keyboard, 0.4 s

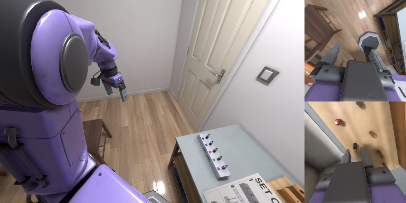R 604 685 -156, 0 100 0, 99 0 -13, 32. L -185 336 412, 0 100 0, 86 0 -51, 94. Base. Camera 759, 0 68 73, 100 0 0

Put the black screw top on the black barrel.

R> f28 w1
